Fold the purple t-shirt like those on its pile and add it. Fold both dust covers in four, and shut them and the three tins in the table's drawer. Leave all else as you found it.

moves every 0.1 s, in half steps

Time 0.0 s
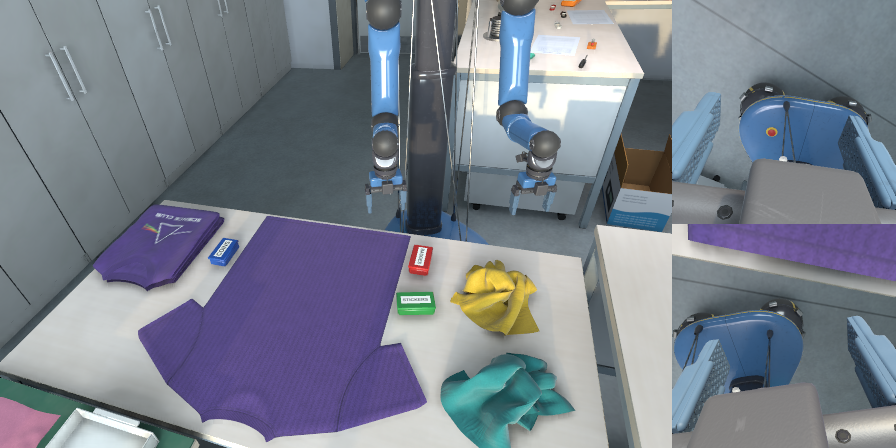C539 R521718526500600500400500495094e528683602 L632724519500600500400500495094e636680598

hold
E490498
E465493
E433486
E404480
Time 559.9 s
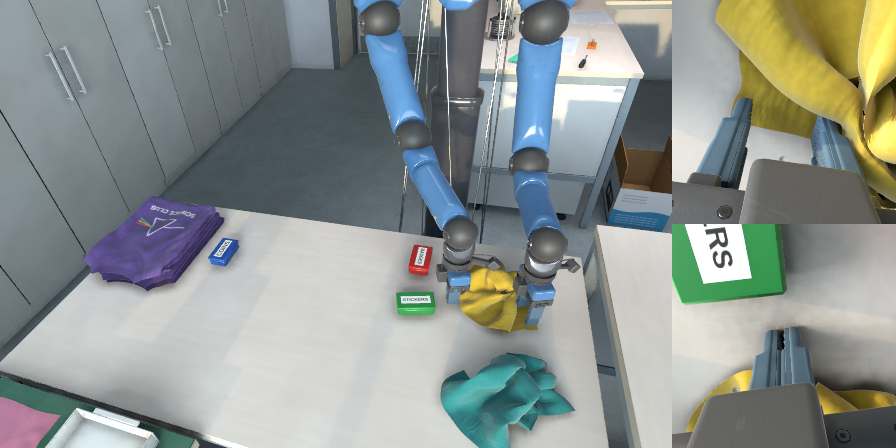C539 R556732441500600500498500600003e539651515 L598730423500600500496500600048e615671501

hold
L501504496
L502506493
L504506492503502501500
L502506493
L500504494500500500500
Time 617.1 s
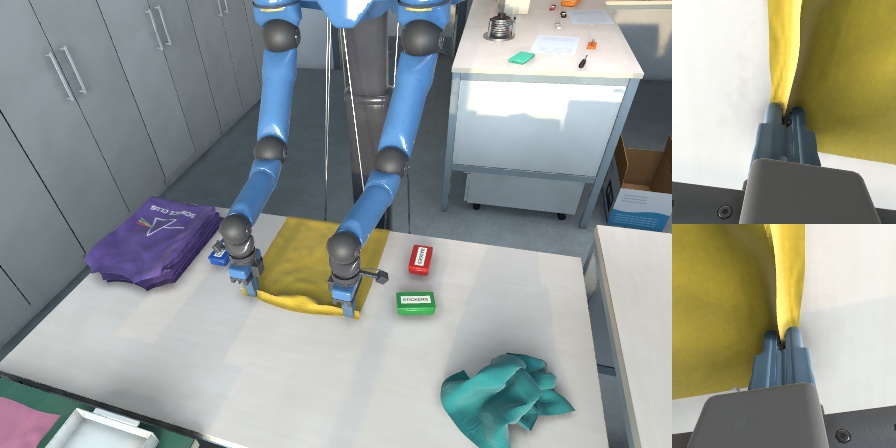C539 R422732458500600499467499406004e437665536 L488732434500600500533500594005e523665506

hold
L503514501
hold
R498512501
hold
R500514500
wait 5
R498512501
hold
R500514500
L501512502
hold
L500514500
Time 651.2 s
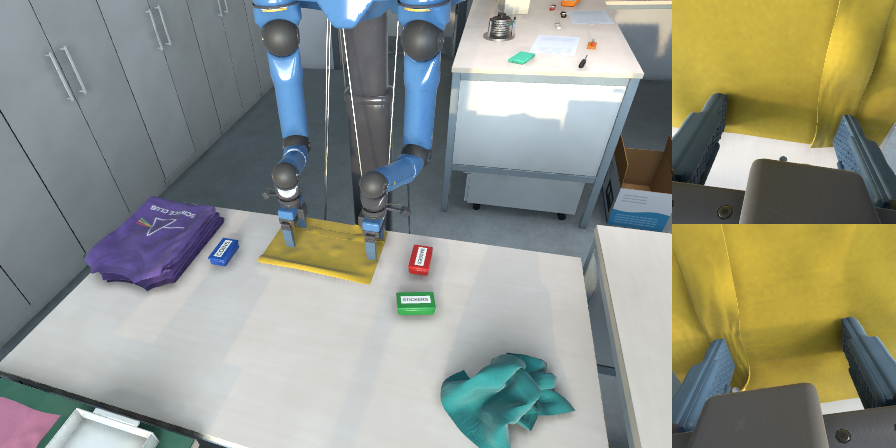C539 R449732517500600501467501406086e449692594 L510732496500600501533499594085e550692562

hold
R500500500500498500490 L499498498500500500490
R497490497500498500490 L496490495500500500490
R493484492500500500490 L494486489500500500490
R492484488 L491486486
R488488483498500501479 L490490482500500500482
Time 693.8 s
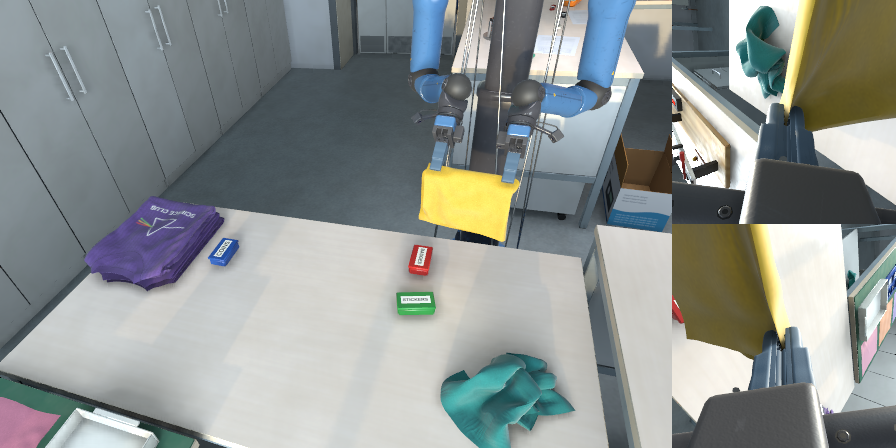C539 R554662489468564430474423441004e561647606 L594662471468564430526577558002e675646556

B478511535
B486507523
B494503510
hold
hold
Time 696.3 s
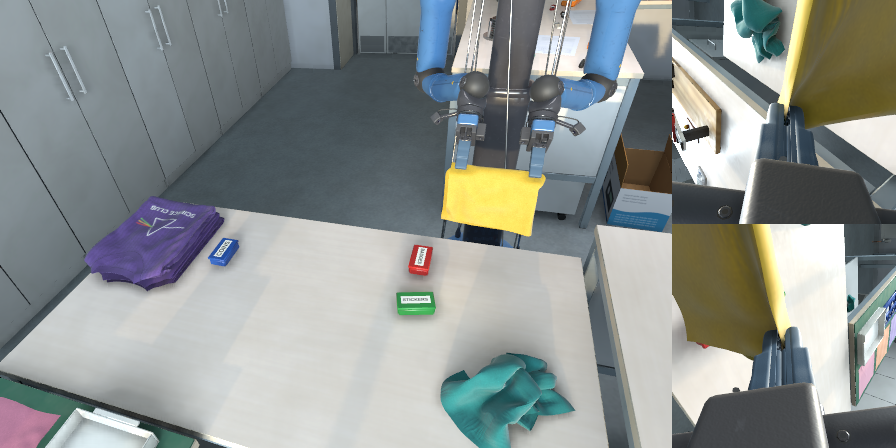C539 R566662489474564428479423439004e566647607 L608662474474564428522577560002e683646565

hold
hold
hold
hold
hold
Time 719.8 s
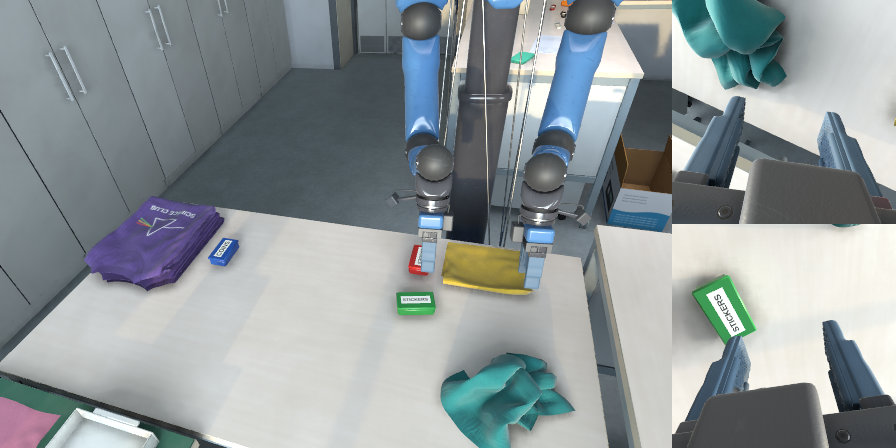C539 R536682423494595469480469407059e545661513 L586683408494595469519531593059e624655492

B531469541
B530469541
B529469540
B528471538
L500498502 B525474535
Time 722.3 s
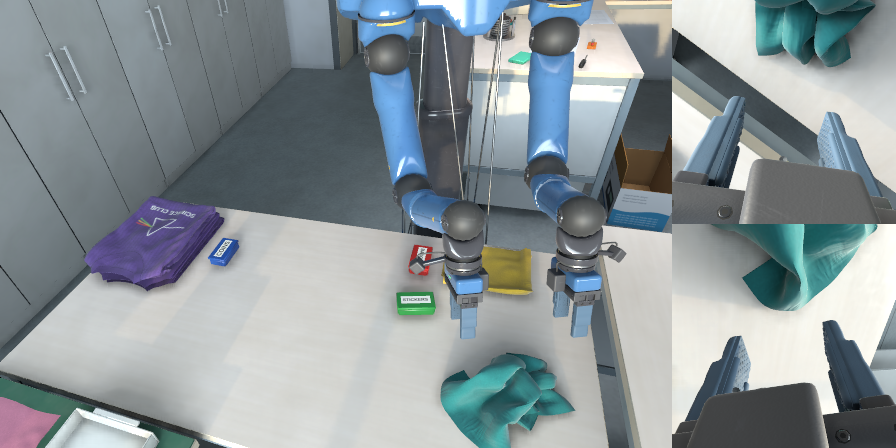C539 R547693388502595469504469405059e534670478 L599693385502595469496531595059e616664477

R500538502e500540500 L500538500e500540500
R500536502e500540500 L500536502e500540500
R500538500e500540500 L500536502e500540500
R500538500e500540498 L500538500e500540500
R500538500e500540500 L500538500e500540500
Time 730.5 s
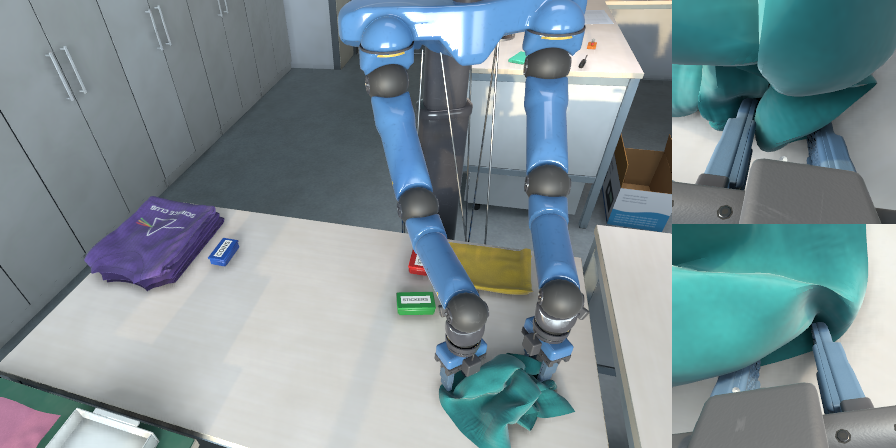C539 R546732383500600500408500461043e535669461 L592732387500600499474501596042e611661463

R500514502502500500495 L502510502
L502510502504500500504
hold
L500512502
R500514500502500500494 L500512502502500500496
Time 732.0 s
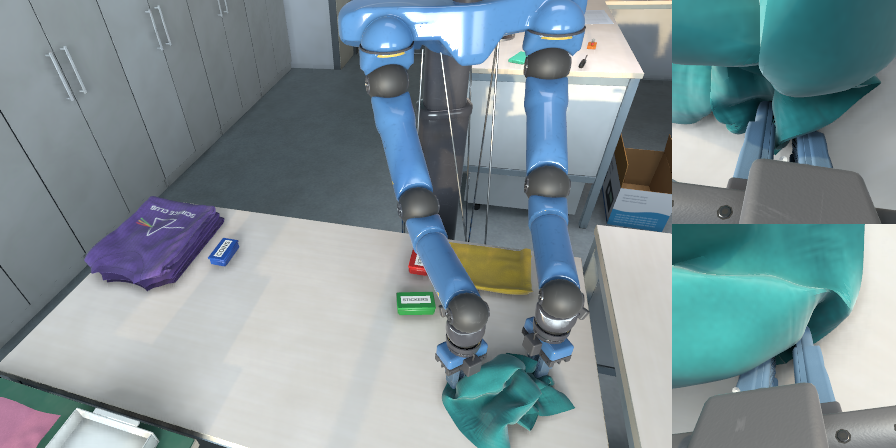C539 R546732383500600500408500461018e535669461 L592732387500600498473502596017e612662464

hold
R500514502500500500493 L502514504504500500493
R500514502500500500493 L500514504504500500493
hold
hold
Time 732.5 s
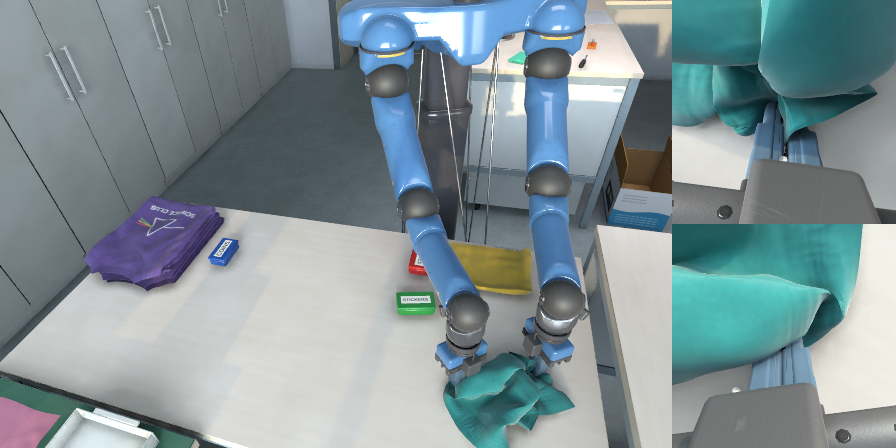C539 R546732382500600499408500461004e535669461 L592732387500600499473501596007e612661463

R500516502 L502512504
hold
hold
hold
R498514502 L500514504
hold
hold
R500516502
hold
L502512504
hold
R500514502 L500514504
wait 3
R500516502
L502512504
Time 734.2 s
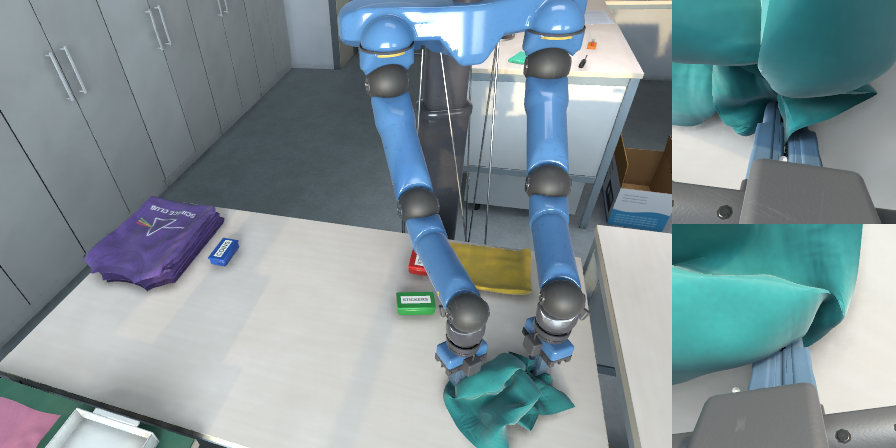C539 R546732382500600499408500461004e535669461 L592732387500600499473501596007e612661463

hold
hold
L500514504
R500514502
hold
hold
R500516502 L500512504
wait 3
R500514502
L502514504
hold
hold
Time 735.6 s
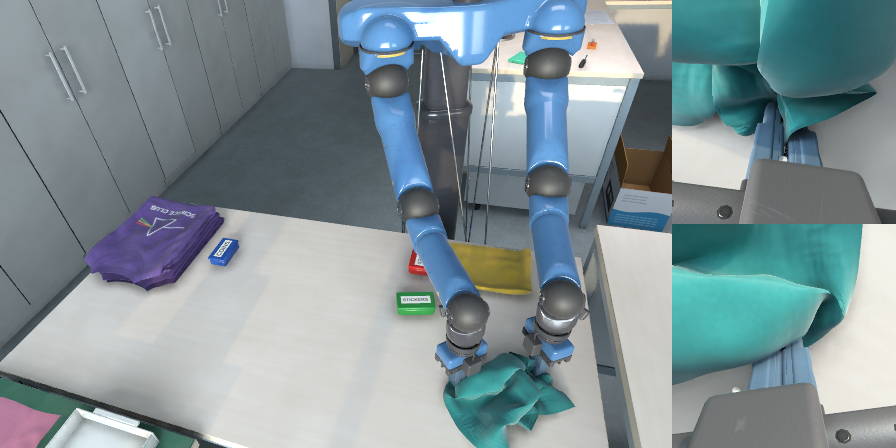C539 R546732382500600499408500461004e535669461 L592732387500600499473501596007e612661463

R500516502 L500512504
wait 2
L500514502
R500514502
hold
L502512504
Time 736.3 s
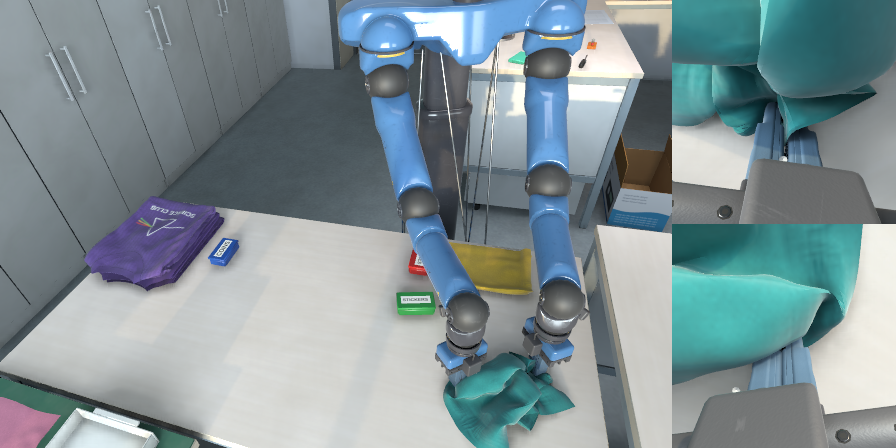C539 R546732382500600499408500461004e535669461 L592732387500600499473500596007e612661463

R500516502
hold
hold
hold
L500514502
R500514502
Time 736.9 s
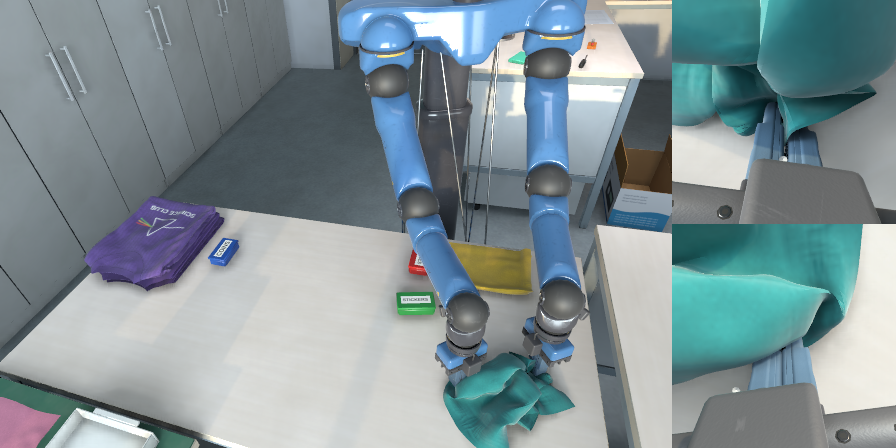C539 R546732382500600499408500461004e535669461 L592732387500600499473500596007e612661463

hold
L502512504
R500516502
hold
hold
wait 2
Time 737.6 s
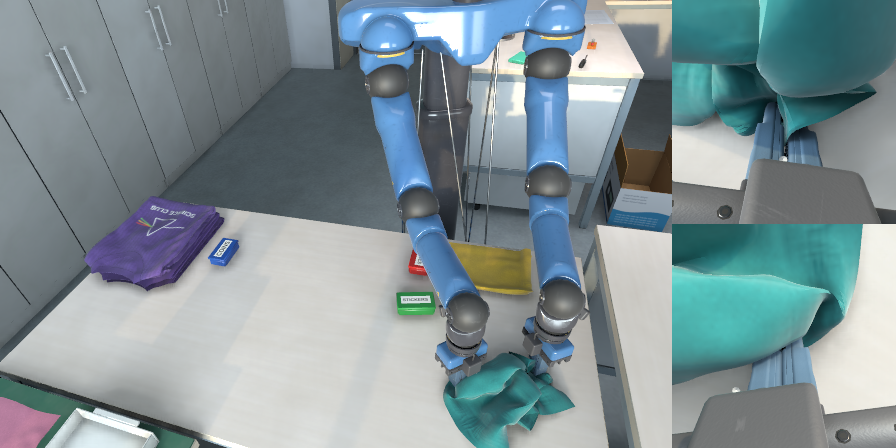C539 R546732382500600499408500461004e535669461 L592732387500600499473501596007e612661463

R500514502 L500514502
hold
hold
R500516502 L502512502
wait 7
R498502502502496500500 L500502502500502498500
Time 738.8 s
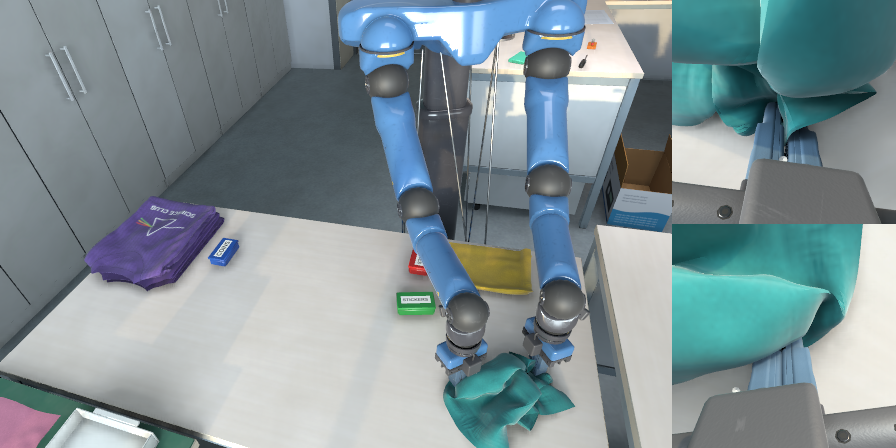C539 R546732382500600499408500461004e535669461 L592732387500600500473500596007e612661463

R496490502500490504500 L500492502498504498500
R496474502498486506495 L502480502496504498500
R498462504496486506500 L502470502494504498500
R496454506496484506500 L500466504494504498500
R494454506496482508500 L500462504494504498500
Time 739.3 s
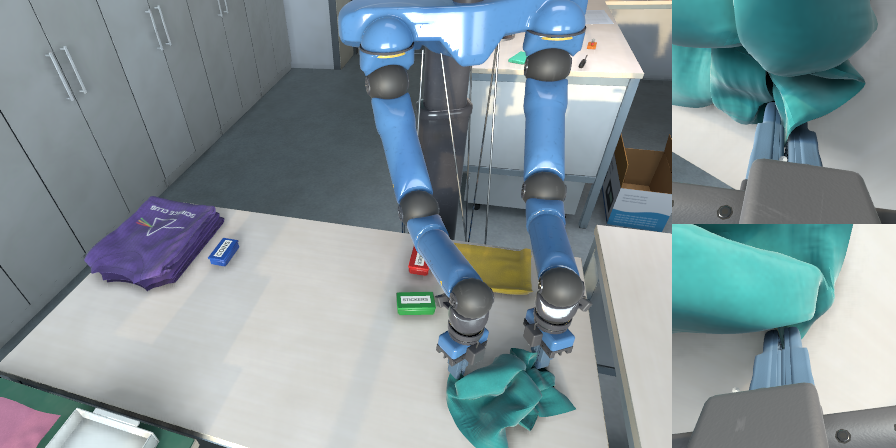C539 R545725383496600497414495450003e536673464 L592726387502600495477505597007e612668467

R492458504496482508500 L500464502494506500500
R492458504496480508500 L500464500494506500500
R492458504496478508500 L502464500492506498500
R492460506494478508500 L502462500490506498500
R492462506490478508500 L500460502490506498500
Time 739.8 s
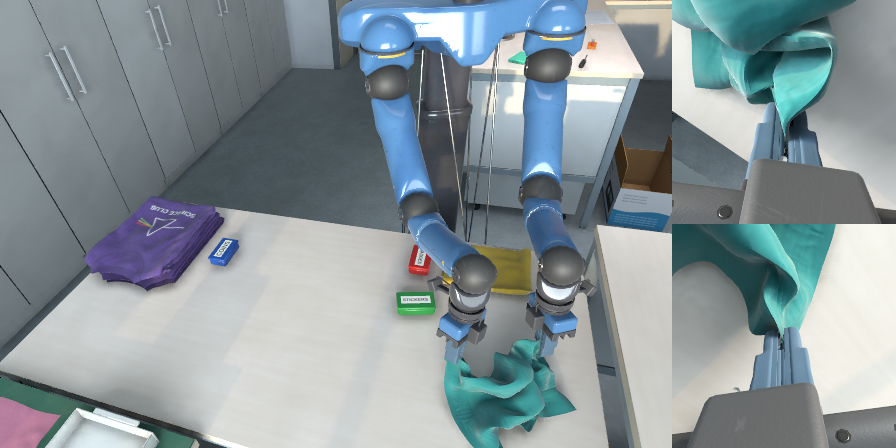C539 R543712384489599489427484433002e536676466 L593714387503599487483513598007e612672470

R490462506488478507500 L500462502488506497500
R488462505488476507500 L500464500486506499500
R488462505488476507500 L502464500486506499500
R486462507488476507500 L502462500486506499500
R484462507488476505500 L500462500486506499500
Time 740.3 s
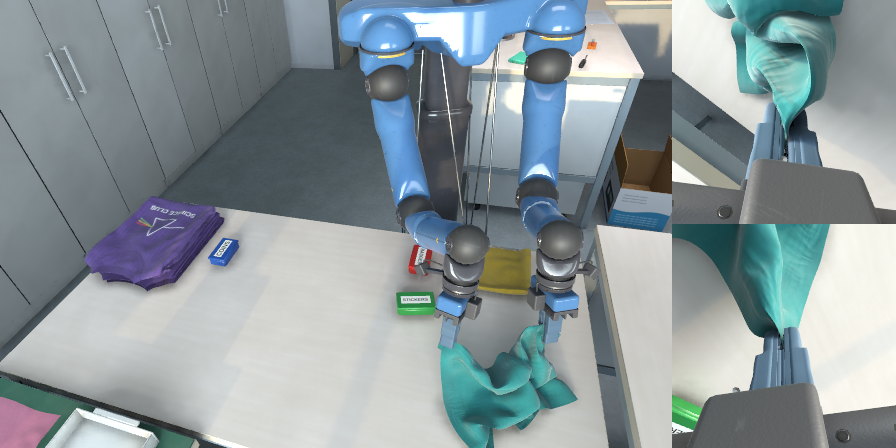C539 R539701386487596474446471421002e535681471 L593704387502596474489527596007e612677474

R484464507488476505500 L500464502486506497500
R482466507488476507500 L500466502484506497500
R482468509488478507500 L500468500484506499500
R482470509488478505500 L500468500486506499500
R482472509488478505500 L502468500486506499500
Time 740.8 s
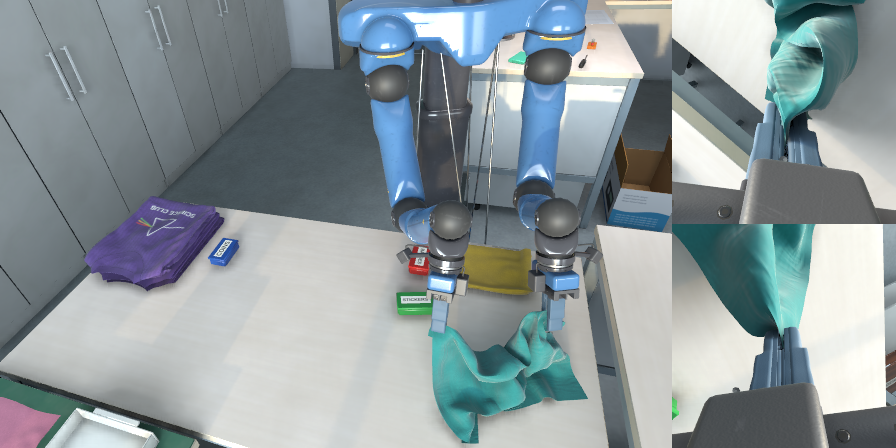C539 R534692388489591460466459415002e533686475 L593694387502592460495540591007e612680477

R482476509490478506500 L502472502488506499500
R482478509490480506500 L500474502488506499500
R482482509490480506500 L500476502488506499500
R482484509490482506500 L502478504488506499500
R482486509490482506500 L502480502488504499500
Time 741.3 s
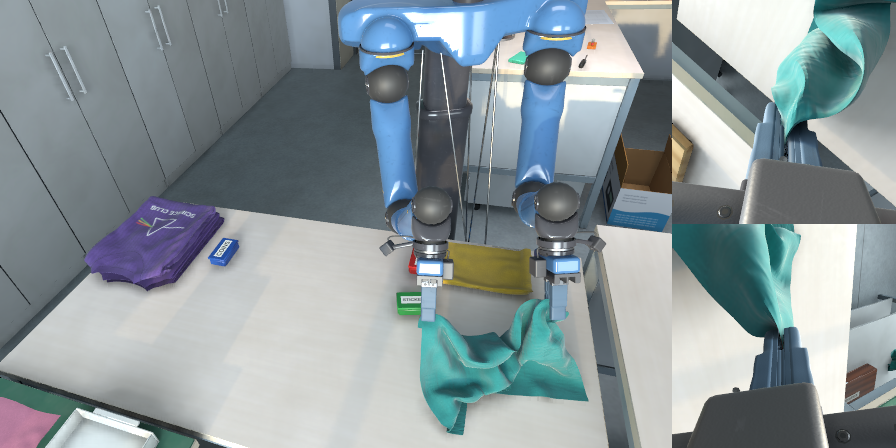C539 R529686391493586449485449415002e529690479 L593688388500586449500551586007e612683480

R484488509492484504500 L500482502490504500500
R486490509492486504500 L500484502492504500500
R488494507494488504500 L500486502492504500500
R488494505494490504500 L500490502494502498500
R494496504496494502500
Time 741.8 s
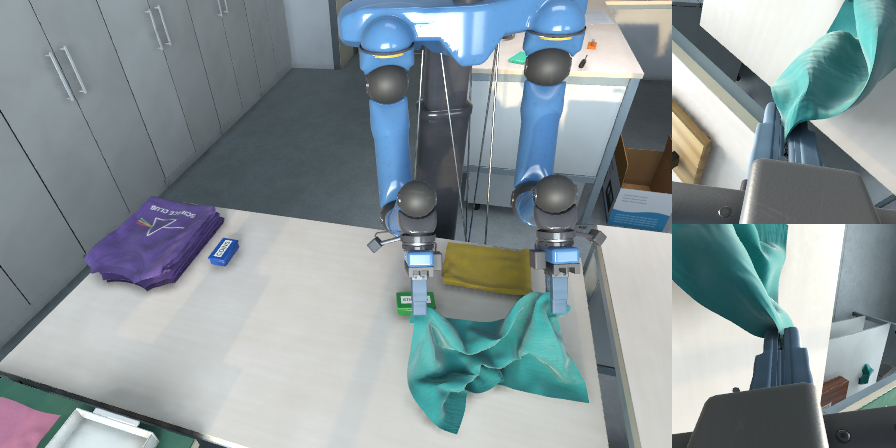C539 R525684393497582443497443418002e526692482 L593684388499583444503556582007e613685482

L500498500498500500500
hold
L502500500
hold
hold
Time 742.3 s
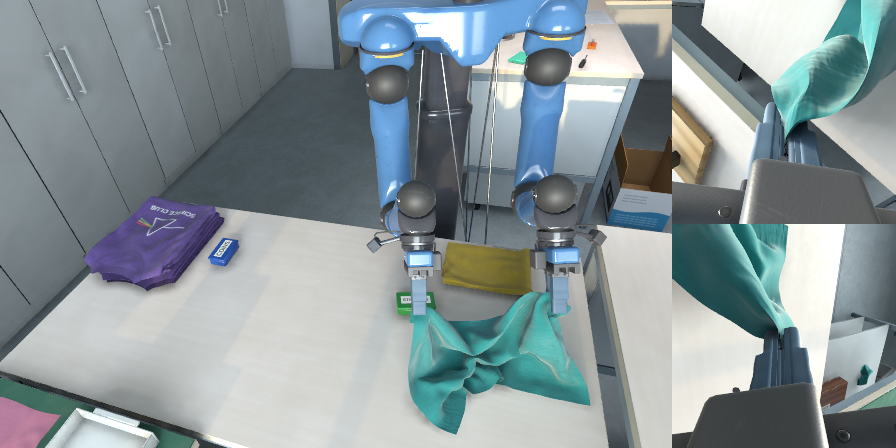C539 R525684393497582443497443418002e526693483 L593684388499582443503557582007e613685482

hold
R500496500 L500498500
R500490500e500492498 L500492500e500492500
R500482500e500482500 L500482500e500482500
R500474502e500472502 L500472502e500472500
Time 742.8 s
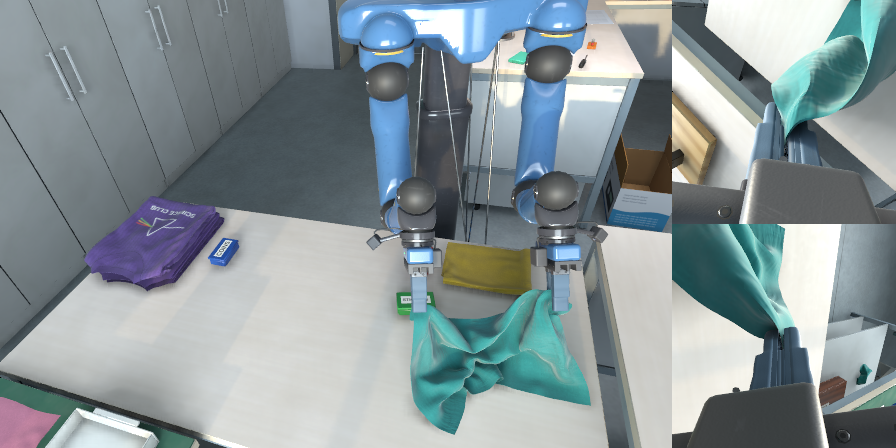C539 R525681392497582443497443418002e526691482 L593681388499582443503557582007e613683482

R500466502e500466502 L500464502e500464500
R500458502e500460498 L500458502e500460498
R500450500e500456494 L500450502e500456496
R500448500e500454494 L500448500e500454496
R500454500e500456498 L500456500e500456498
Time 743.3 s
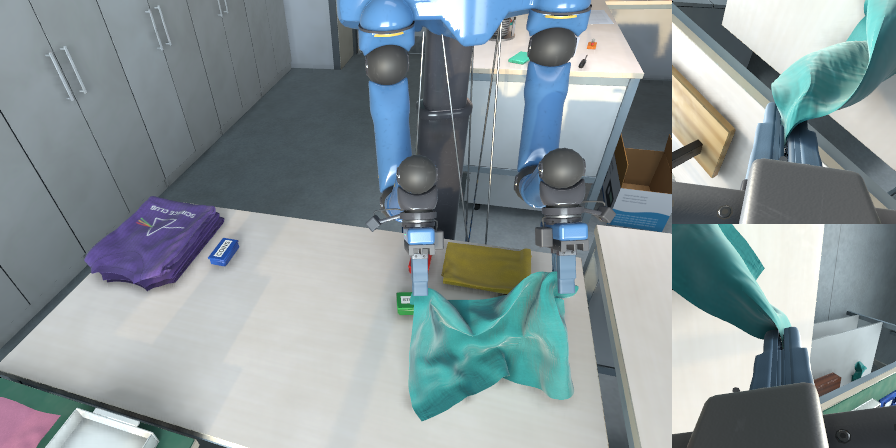C539 R525670393497582443497443418002e526679482 L593670388499582443503557582007e612672481

R500460500e500460500 L500460500e502460500
R500460502e500460500 L500460502e500460500
R500458502e500460500 L500458502e500460500
R500460500e500460500 L500460500e502460500
R500460500e500460500 L500460500e500460500
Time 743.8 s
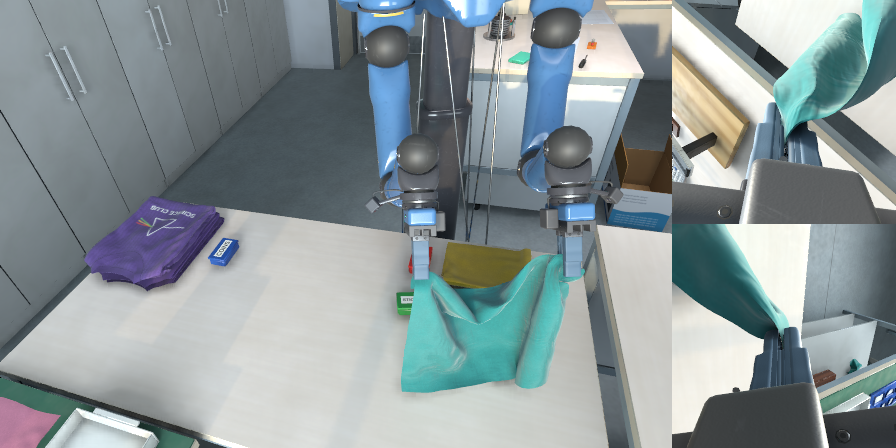C539 R525658393497582443497443418002e526668482 L593657388499582443503557582007e612661481

R500462500e500460500 L502460500e502460500
R500458500e500460500 L500458500e500460500
R500460502e500460500 L500460502e500460500
R500458502e500460500 L500460502e500460500
R500460500e500460500 L500460500e500460500
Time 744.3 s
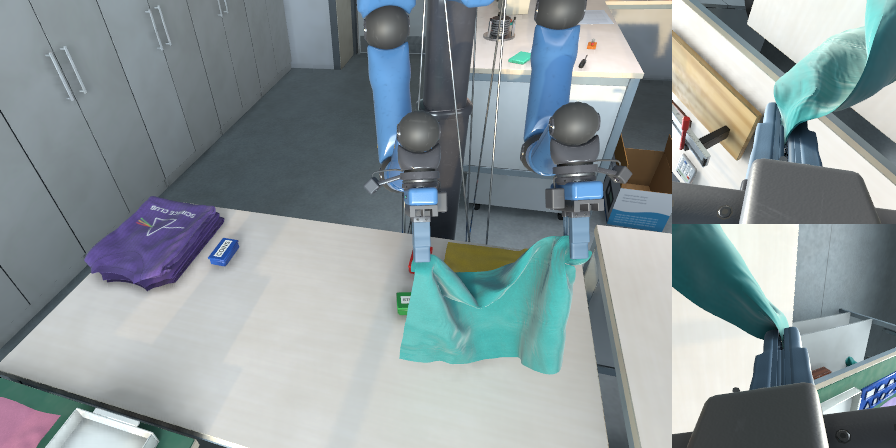C539 R525648393497582443497443418002e526657482 L593647388499582443503557582007e612649481

R500460500e500460500 L500460500e500460500
R500460500e500460500 L500460500e500460500
R500460502e500460500 L500460502e500460500
R500460502e500460500 L500460502e500460500
R500460502e500460500 L500458502e500460500
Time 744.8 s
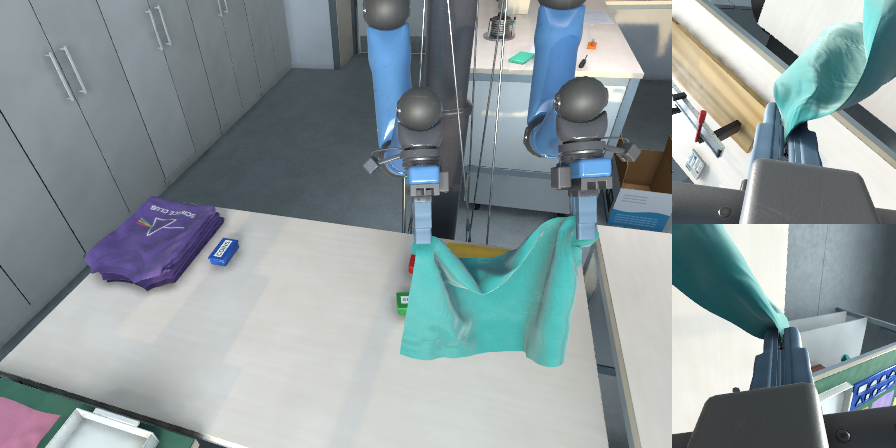C539 R525635393497582443497443418002e526646482 L593635388499582443503557582007e612638481

R500460500e500460500 L500460500e500460500
R500460500e500460500 L500460500e500460500
R500458500e500460500 L500460500e502460500
R502460500e500460500 L500462500e502460500
R502466502e500464504 L502466502e502464502
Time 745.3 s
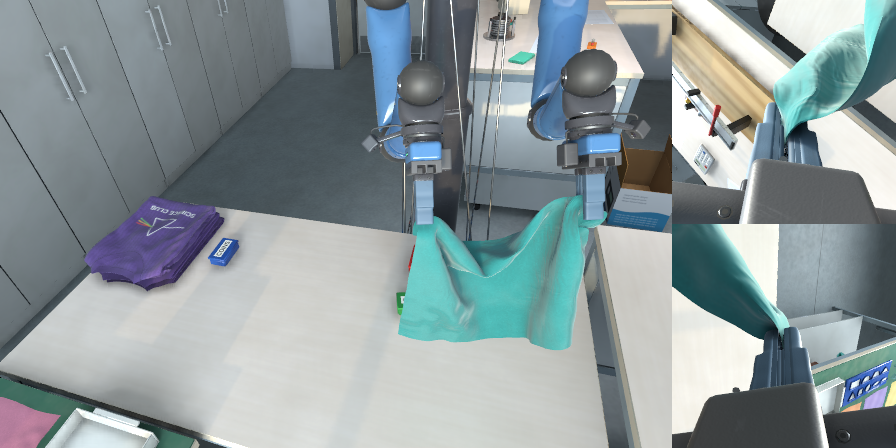C539 R525624393497582443497443418002e526634482 L593624388499582443503557582007e612627481

R500476502e500470506 L502474502e502470504
R500486500e498482504 L500484500e502482502
hold
R500498500
L500498500
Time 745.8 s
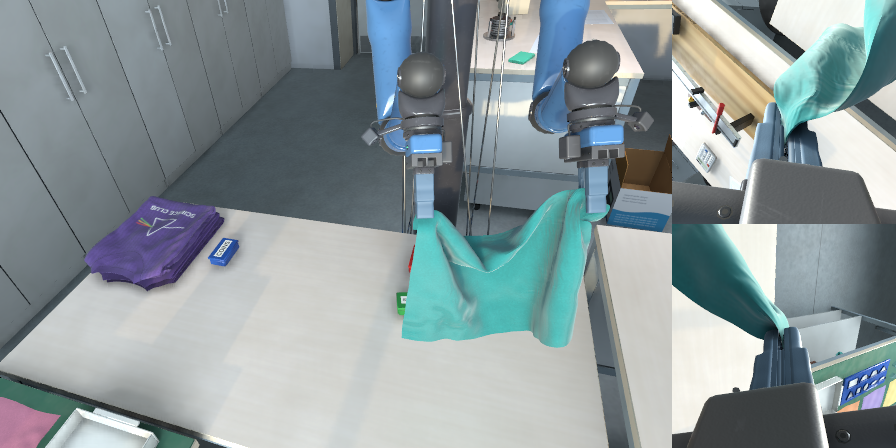C539 R525622393497582443497443418002e526630483 L593622388499582443503557582007e613623482

hold
R500498502
hold
hold
hold
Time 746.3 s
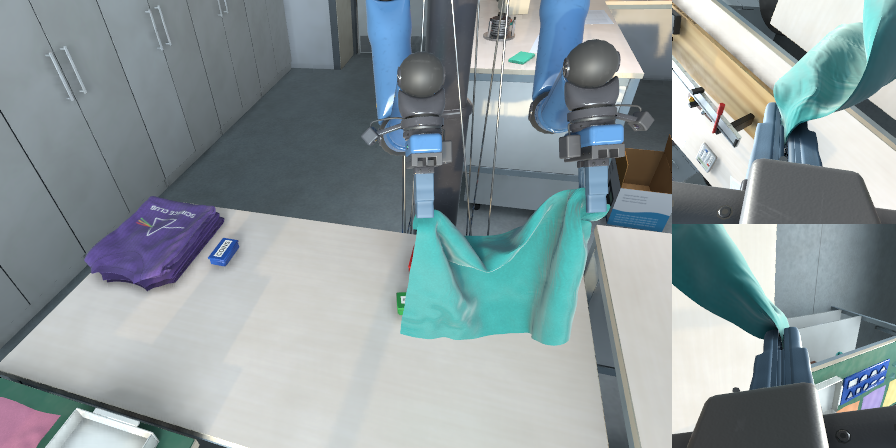C539 R525622393497582443497443418002e526630483 L593622388499582443503557582007e613623482

hold
hold
hold
hold
hold
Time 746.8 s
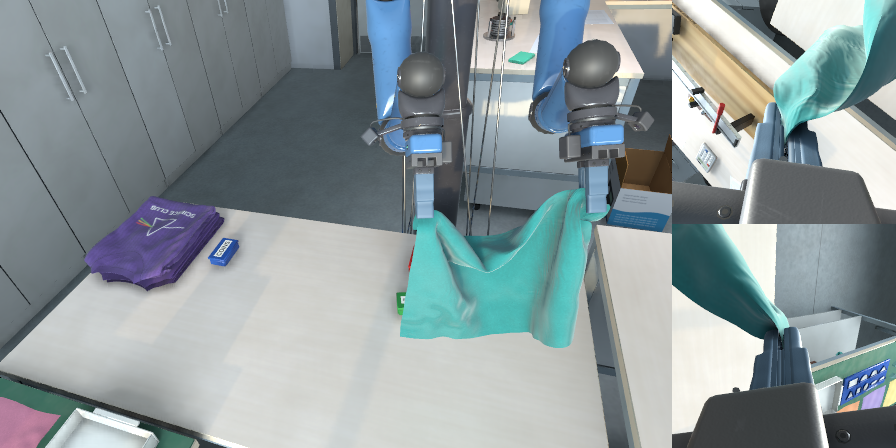C539 R525622393497582443497443418002e526630483 L593622388499582443503557582007e613623482

hold
hold
hold
hold
hold
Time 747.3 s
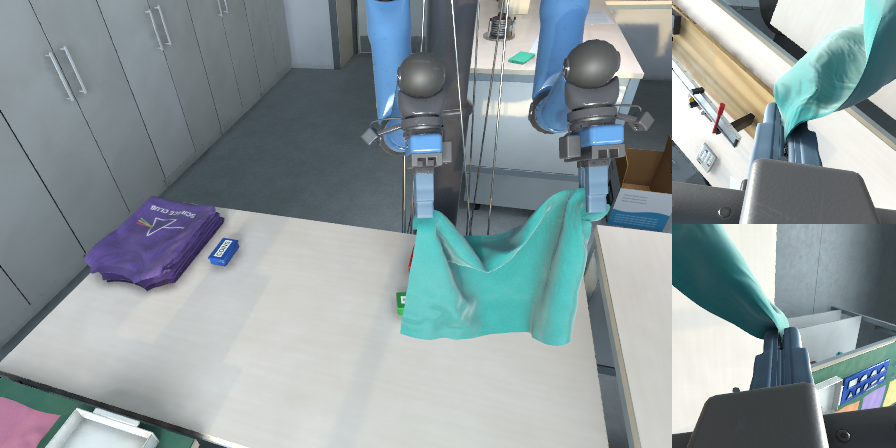C539 R525622393497582443497443418002e526630483 L593622388499582443503557582007e613623482

hold
hold
hold
hold
hold
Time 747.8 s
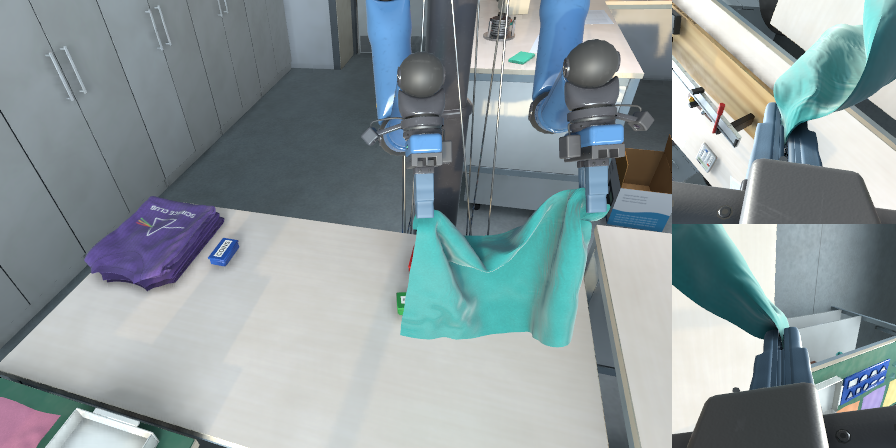C539 R525622393497582443497443418002e526630483 L593622388499582443503557582007e613623482

hold
hold
hold
hold
hold
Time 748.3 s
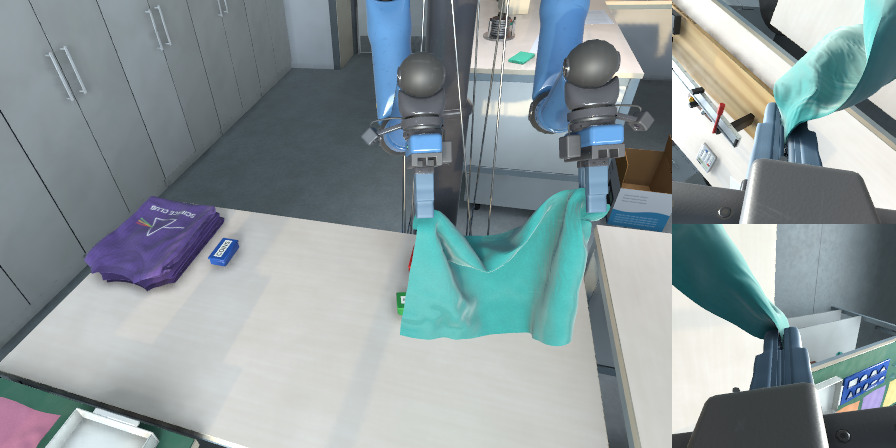C539 R525622393497582443497443418002e526630483 L593622388499582443503557582007e613623482

hold
hold
hold
hold
hold
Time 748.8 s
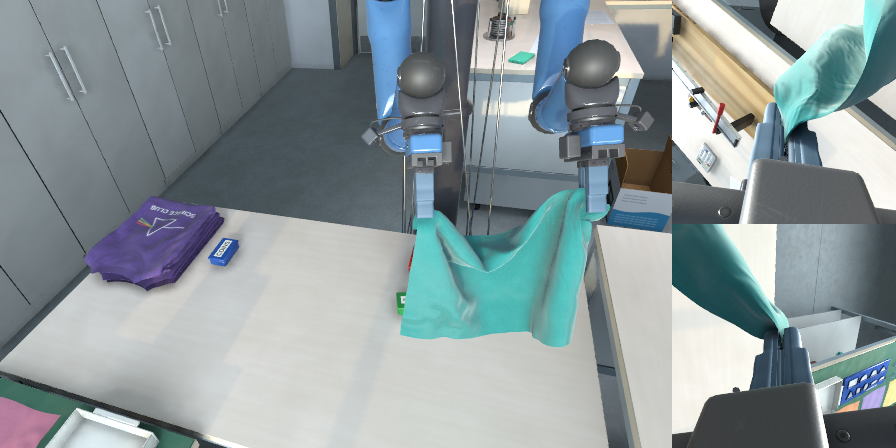C539 R525622393497582443497443418002e526630483 L593622388499582443503557582007e613623482

hold
hold
hold
hold
hold
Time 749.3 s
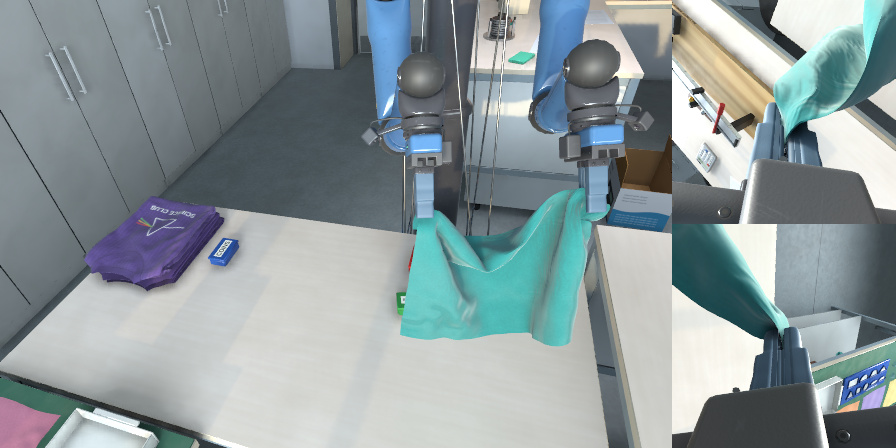C539 R525622393497582443497443418002e526630483 L593622388499582443503557582007e613623482

hold
hold
B499498498
B497492494
B494486490
B491479486
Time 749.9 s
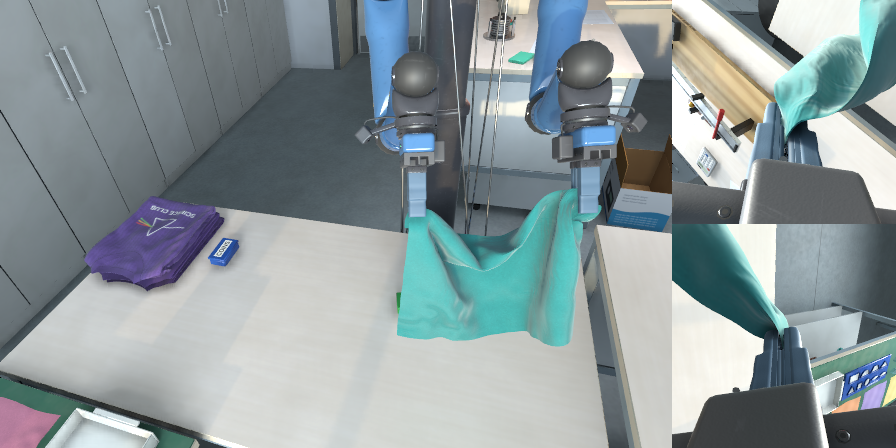C539 R521622394495582443496443418002e521630485 L589622389498582443504557582007e608623482

B489474481
B487468477
B485464474
B483461472
B481459469
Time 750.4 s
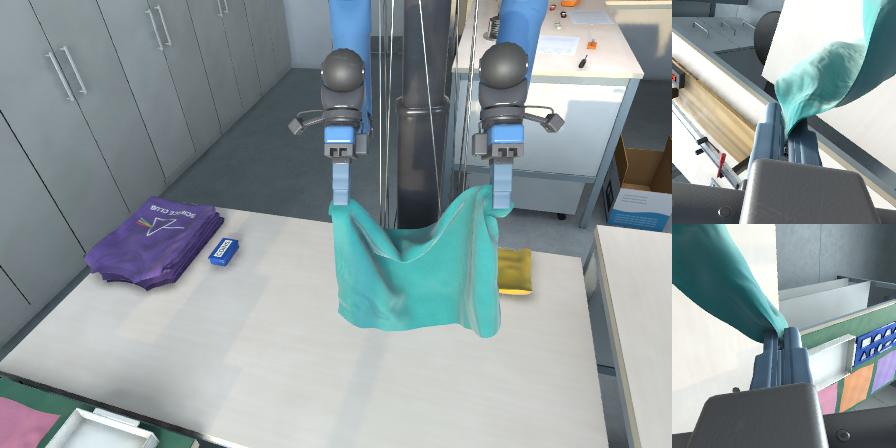C539 R486622408491582444488443419002e496630497 L553622396493582444512557581007e583623487

B480456467
B480455467
B480454466
B480454466
B480455467
